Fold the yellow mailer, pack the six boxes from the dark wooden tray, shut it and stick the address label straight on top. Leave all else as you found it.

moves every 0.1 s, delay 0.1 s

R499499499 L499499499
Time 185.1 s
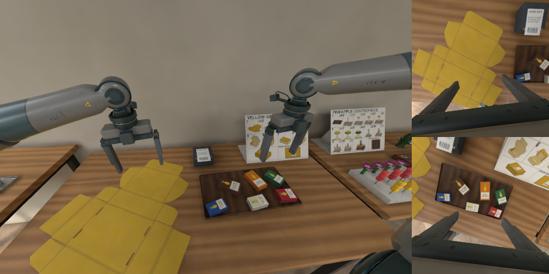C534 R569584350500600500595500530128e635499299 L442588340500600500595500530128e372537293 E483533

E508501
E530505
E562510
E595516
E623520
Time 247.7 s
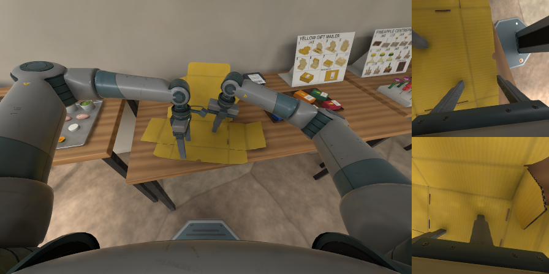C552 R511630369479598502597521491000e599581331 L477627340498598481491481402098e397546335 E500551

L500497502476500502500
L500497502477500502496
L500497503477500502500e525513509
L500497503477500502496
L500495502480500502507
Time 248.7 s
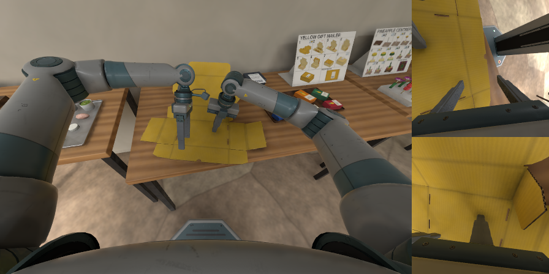C552 R511629368479598502597521491000e599580330 L477616339495592460491460409099e403544337 E500551

L498498480537500496496
L498507481537500495500
L499513483536501495500
L500522489534501495500
L502528498530501496500
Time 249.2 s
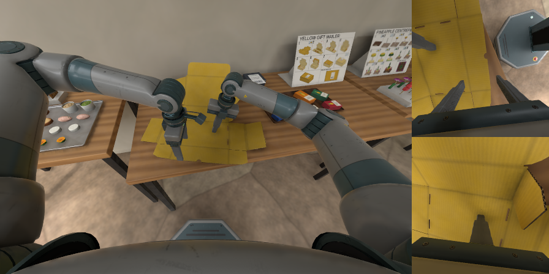C552 R511630368479598502597521491000e599581331 L476618332499599512491511401095e393534332 E500551

L504524511521500497500
L504513523
L504500525
L502492521
L502485516e496485497
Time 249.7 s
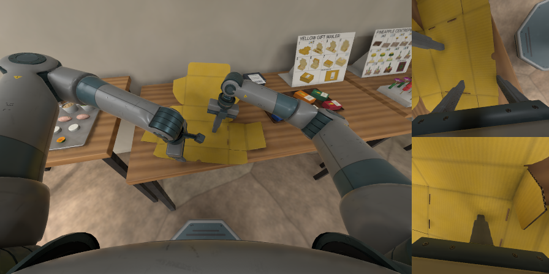C552 R511630368479598502597521491000e599581330 L477624338502594534491534406095e395541334 E500551

L501481515e497482497
L501479516497500500500
L501478519494500500500
L502482521490500501500
L502484524487500501500
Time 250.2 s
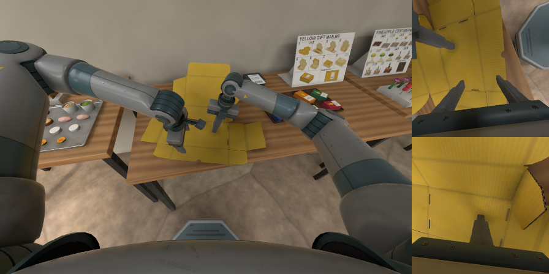C552 R511631368479598502597521491000e599581330 L477617344502595530491530405095e394534333 E500551

L503489527484500501500
L504494529481500501500
L504499530481500501500
L504503530483500501500
L503506530489500501500
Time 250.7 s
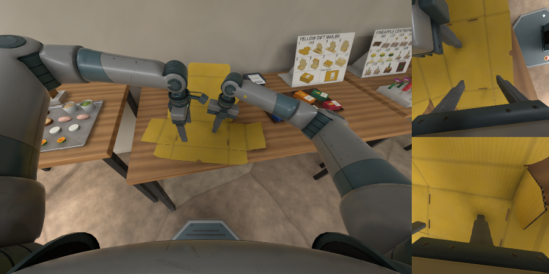C552 R511631368479598502597521491000e599581330 L478614355500600507491507401095e396532333 E500551

L503509529
L502511526
L502513523
L501513519
L501512515e507506503
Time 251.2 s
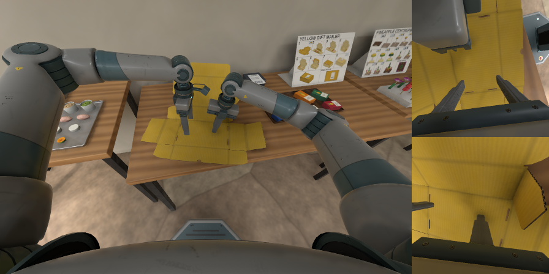C552 R511631368479598502597521491000e599581330 L480618366499600499491499400095e402536336 E500551

L501508509
L500503503
L499494493
L498486483
L497482473
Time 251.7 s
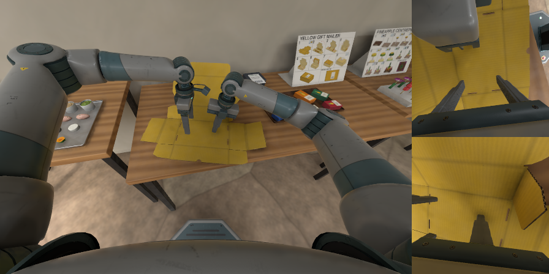C552 R511630368479598502597521491000e599581330 L480619368499600500491500400095e403536336 E500551

L497484467499500500500
L496492462495500500500
L496499460491500501500
L496497460493500500500e491498496
L496491460498500500500e489491494
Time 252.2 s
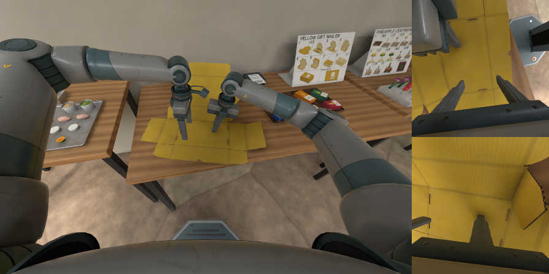C552 R511630368479598502597521491000e599581330 L478615353499600494491494401095e398534334 E500551

L496484460504500500500e487483492
L496482463506500500500
L497487473
hold
hold
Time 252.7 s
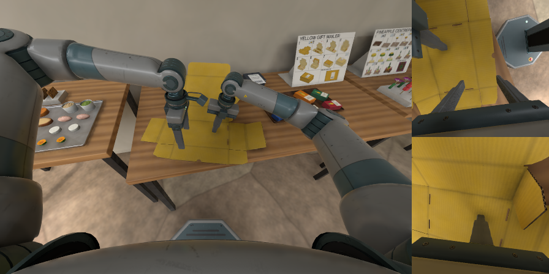C552 R511630369479598502597521491000e599581331 L477610340499600500491500400095e394528332 E500551

hold
L500499499
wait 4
L501500500
hold
hold
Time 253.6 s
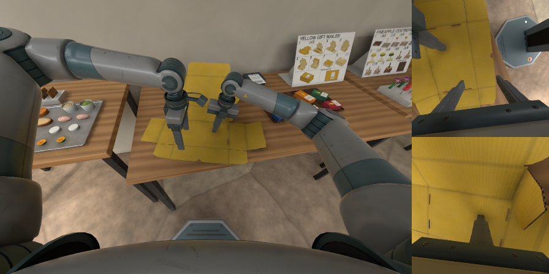C552 R511630368479598502597521491000e599581331 L477609340499600500491499400095e395528332 E500551

L500500500
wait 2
L499516495501500499523
L499533491
L498550490
L499557494501500500500
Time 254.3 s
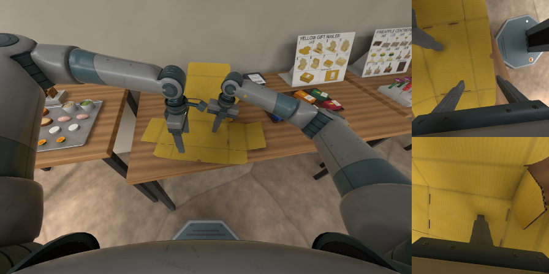C552 R511630368479598502597521491000e599581331 L477617338500600500491500400095e394534333 E500551

L499552496
L500540497e505524504
L500524498
L500512499500500500496
L500510501
